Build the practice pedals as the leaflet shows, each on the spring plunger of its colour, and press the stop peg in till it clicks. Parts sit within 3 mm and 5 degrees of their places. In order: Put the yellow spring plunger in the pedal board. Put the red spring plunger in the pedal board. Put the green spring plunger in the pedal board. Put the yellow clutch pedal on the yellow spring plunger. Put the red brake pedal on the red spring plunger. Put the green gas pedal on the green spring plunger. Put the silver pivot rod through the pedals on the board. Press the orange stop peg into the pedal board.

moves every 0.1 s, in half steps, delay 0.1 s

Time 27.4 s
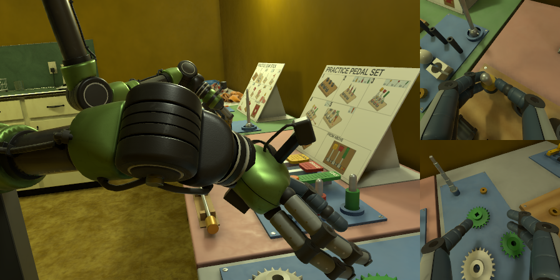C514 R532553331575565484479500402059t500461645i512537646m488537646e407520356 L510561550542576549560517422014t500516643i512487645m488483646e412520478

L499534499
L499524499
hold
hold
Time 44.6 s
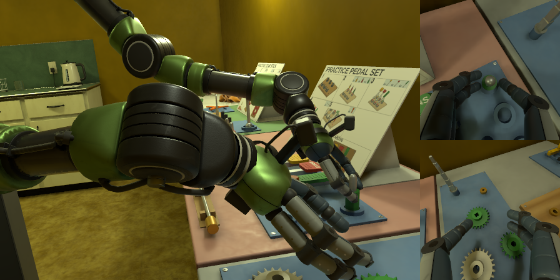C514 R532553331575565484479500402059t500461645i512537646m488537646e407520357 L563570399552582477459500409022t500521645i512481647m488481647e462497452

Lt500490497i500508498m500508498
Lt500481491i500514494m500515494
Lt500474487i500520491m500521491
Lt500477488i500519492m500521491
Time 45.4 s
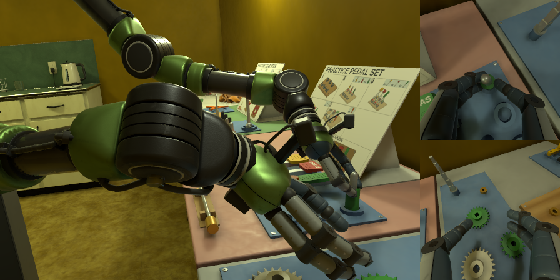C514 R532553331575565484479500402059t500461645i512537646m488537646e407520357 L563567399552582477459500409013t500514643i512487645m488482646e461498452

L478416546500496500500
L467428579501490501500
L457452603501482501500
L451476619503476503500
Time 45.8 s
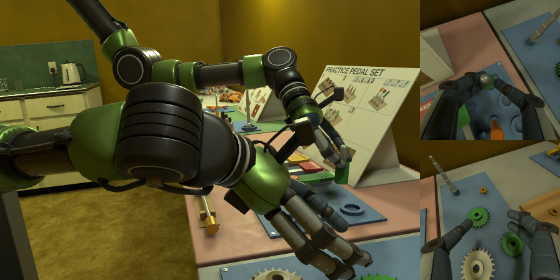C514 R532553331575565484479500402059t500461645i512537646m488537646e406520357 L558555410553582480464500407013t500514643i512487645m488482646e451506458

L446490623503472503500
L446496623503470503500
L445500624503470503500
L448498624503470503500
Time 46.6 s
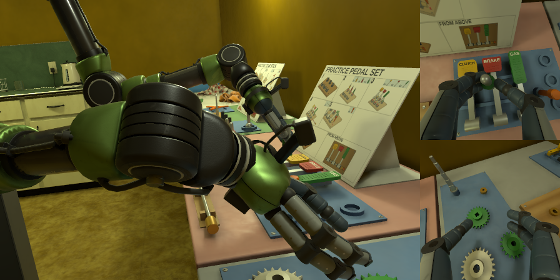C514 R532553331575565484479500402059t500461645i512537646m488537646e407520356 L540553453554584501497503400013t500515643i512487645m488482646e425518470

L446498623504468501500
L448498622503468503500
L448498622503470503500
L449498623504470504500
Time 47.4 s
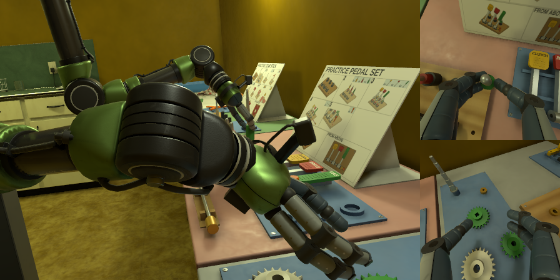C514 R532553331575565484479500402059t500461645i512537646m488537646e407520356 L523553495548585521530507405013t500515643i512487645m488482646e410520473

L460514594
L469516573
L476514552t500486495i500510497m500521491
L487506529t500488496i500508497m500519492
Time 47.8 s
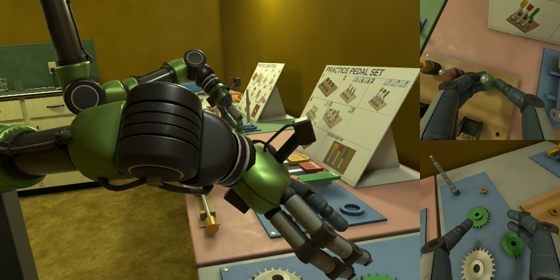C514 R532553331575565484479500402059t500461645i512537646m488537646e407520356 L517556509546586523534507406013t500515643i512487645m488482646e409520474

hold
L497498503m500518492
L497498500501500501500
Li500506498
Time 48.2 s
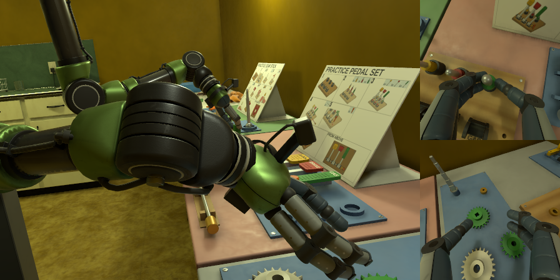C514 R532553331575565484479500402059t500461645i512537646m488537646e407520356 L516557511546586523534507406014t500516644i512488645m488483646e409520474

hold
L497500500501500499500
L496506499508500491500
L493512496514500486500
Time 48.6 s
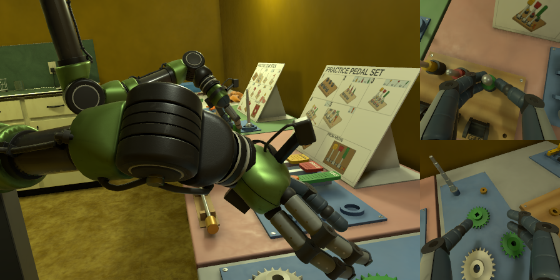C514 R532553331575565484479500402059t500461645i512537646m488537646e407520356 L516557511547585525534509406014t500516644i512487645m488483646e409520473

L491516495512500487500
L493518496508500491500
L496524499t500485494i500507497m500518492
L499530499
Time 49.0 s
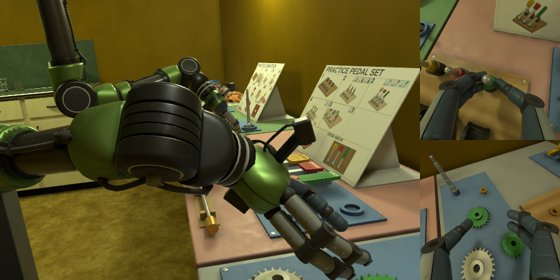C514 R532553331575565484479500402059t500461645i512537646m488537646e407520356 L515560511552580530534512407014t500516644i512487645m488483646e404521471

L499534499i500508497m500519491
L497532500t500484493
L497522500t500483493i500509497m500520491
hold
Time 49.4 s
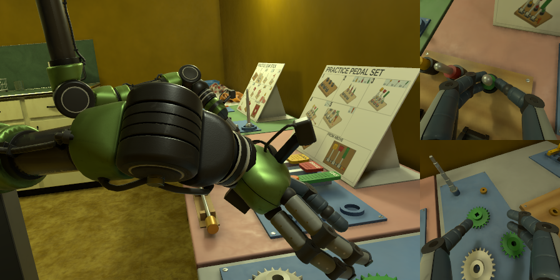C514 R532553331575565484479500402059t500461645i512537646m488537646e407520356 L515566511552580529534512407014t500516644i512487645m488483646e404521471

Lt500482492i500510496m500521490
hold
Lt500481492
Lt500486494i500508497m500516493
L497496500t500495498i500503499m500506498
L497494500t500501500i500499500m500499500
L497488500t500502500i500498500m500498500
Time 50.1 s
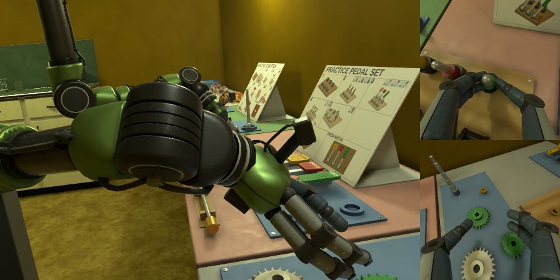C514 R532553331575565484479500402059t500461645i512537646m488537646e407520356 L515566511552580529534512407015t500517644i512487645m488482646e403521471

L497480500t500503500i500496500m500497500
L496468499t500504500i500495500m500496500
L494456497t500514501i500484501m500487500
L493436490t500516501i500482501m500486500
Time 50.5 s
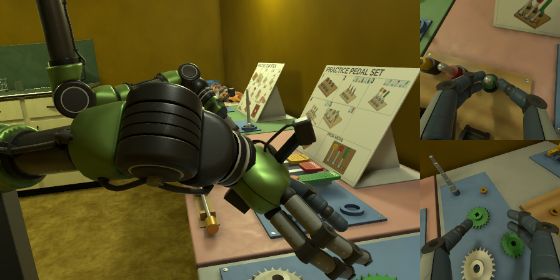C514 R532553331575565484479500402059t500461645i512537646m488537646e407520356 L515561510552580530534512407026t500522644i512481645m488477646e403521470

L495420479499502501500t500513501
L504436443496506502500m500494500
L518470409493510504500i500496500
L527504382490514507500
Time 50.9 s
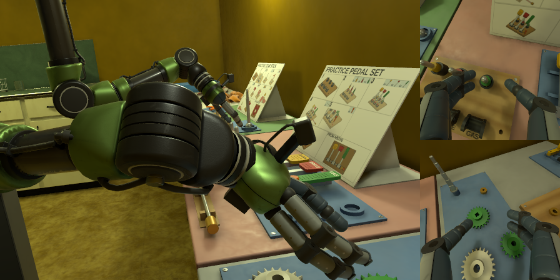C514 R532553331575565484479500402059t500461645i512537646m488537646e407520356 L515551502552581527532511406051t500535645i512467646m488466646e403521470

L532520373489514509500
L532528370487516507500
L534530369487516507500
L535532370487516507500
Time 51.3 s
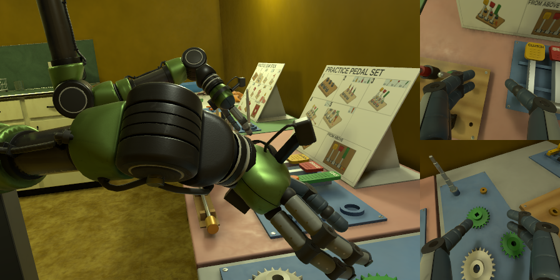C514 R532553331575565484479500402059t500461645i512537646m488537646e407520356 L521555480549585517523506403052t500535645i512466646m488466646e406520471

L535536376487514507500
L539546399489512506500
L539556427492510503500
L534554461
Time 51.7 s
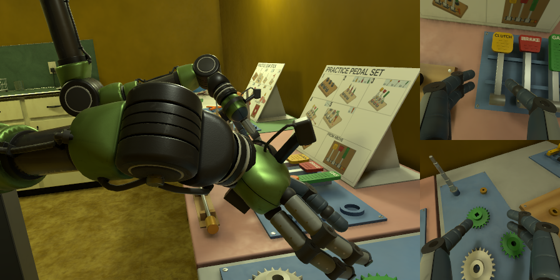C514 R532553331575565484479500402059t500461645i512537646m488537646e407520356 L528563461547588509516501401052t500535645i512466646m488466646e413520470

L525546485
L514528500
hold
hold
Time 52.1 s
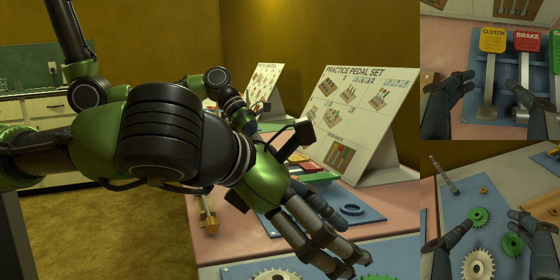C514 R532553331575565484479500402059t500461645i512537646m488537646e407520356 L532569460547588507514500401052t500535645i512466646m488466646e416519470

hold
L510520501499500501500t500496500i500504500m500504500
L520538502t500488500i500511500m500512500
L518536504i500511500
L509520503t500488500i500511500m500511500
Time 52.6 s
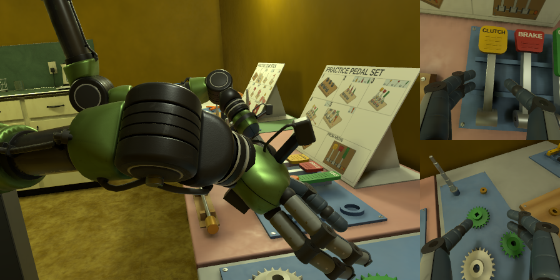C514 R532553331575565484479500402059t500461645i512537646m488537646e407520356 L534573460546588507514500401040t500529646i512471646m488472646e420519471

Lt500488500i500511500m500511500
Lt500489500i500511500m500511500
Lt500495500i500510500m500506500
Lt500496500i500504500m500505500
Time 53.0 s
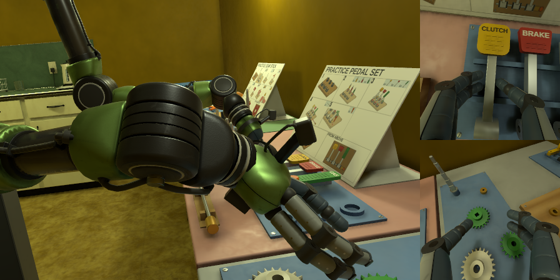C514 R532553331575565484479500402059t500461645i512537646m488537646e407520356 L534575460546588507514500401015t500516646i512484646m488484646e420519471

Lt500498499i500499500m500501500
Lt500491497i500504498m500506498
Lt500485493i500510496m500510496
L499494501t500483492i500513495m500513495
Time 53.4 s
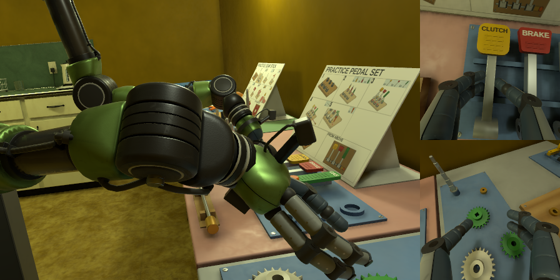C514 R532553331575565484479500402059t500461645i512537646m488537646e407520356 L534575460546588507514500401012t500514645i512485646m488485647e420519471

L497474503500500497500
L490450507500500494500i500513495m500514495
L471426525502500486500i500514494m500514494
L449416545505498474500t500484493
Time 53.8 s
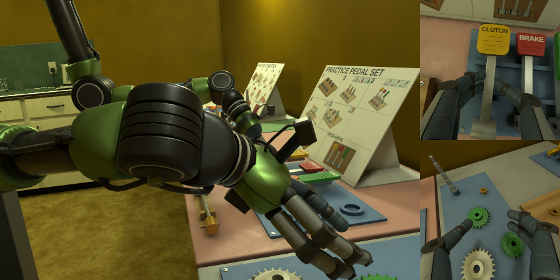C514 R532553331575565484479500402059t500461645i512537646m488537646e407520357 L533568461549587507514500401011t500513644i512485646m488485646e417519471

L429422565508496463500
L420436576510496457500
L416448580510496454500
L416456583510496454500
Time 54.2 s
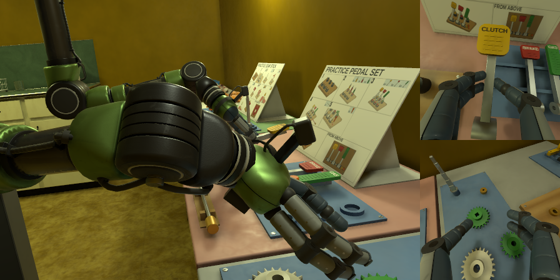C514 R532553331575565484479500402059t500461645i512537646m488537646e407520356 L521556473567573512516501401010t500513645i512485646m488486646e396520469

L417460590510496454500
L423464601510496460500
L435476615509498470500
L449490626507498481500
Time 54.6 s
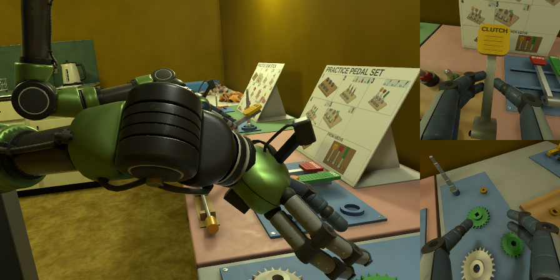C514 R532553331575565484479500402059t500461645i512537646m488537646e407520356 L508550490582554516518502402010t500513644i512485646m488486646e382518460

L462502632
L471508638
L474510638
L474510641
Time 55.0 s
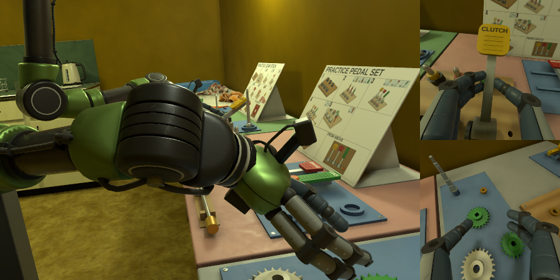C514 R532553331575565484479500402059t500461645i512537646m488537646e407520356 L502550513585550517518503402010t500513644i512485646m488486646e392519459

L474510638
L474510638
L476510626
L479508612
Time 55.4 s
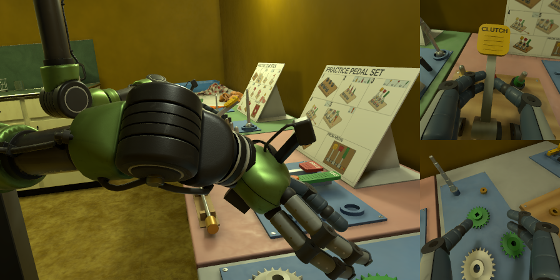C514 R532553331575565484479500402059t500461645i512537646m488537646e407520356 L498552536585550517518503402010t500513644i512485646m488486646e403521470

L485506585
L489504561
L494502533i500515494m500515494
L495498514
